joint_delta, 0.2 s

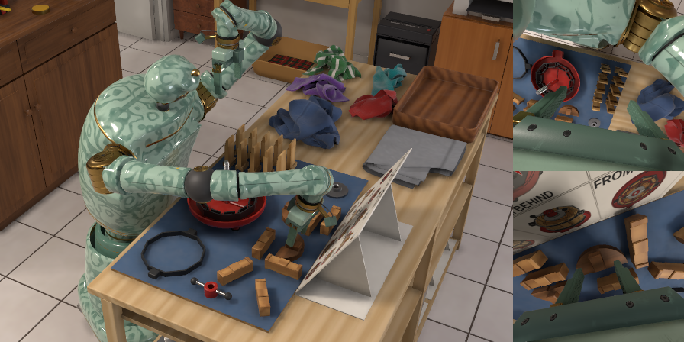R joints 124 5 -102 36 -113 130 -10, 675 -113 76, -22 3 -98, -11 -99 -1, 55. L joints 160 38 -70 110 -94 152 -149, 311 158 330, 0 0 -100, 0 100 0, 110. Torso joints 117. Base. Camera 1235 -1454 1297, -37 73 -57, 89 46 1

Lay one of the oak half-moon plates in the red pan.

R496503504507500491508500 B500500500
